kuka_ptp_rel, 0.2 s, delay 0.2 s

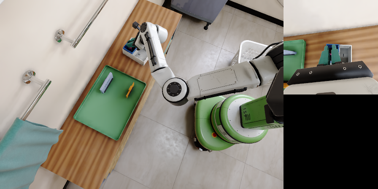R joints -22 64 95 93 -25 -66 113, 883 -263 100, 66 -18 -73, -26 -97 0, 11. Torso joints 502. Base. Camera 800 310 937, -2 -31 -95, -99 -10 6

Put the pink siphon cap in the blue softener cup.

PTP_REL {A1 0.03, A2 -0.12, A3 0.09, A4 -0.15, A5 0.20, A6 0.14, A7 -0.06}
GRIP(27.5)
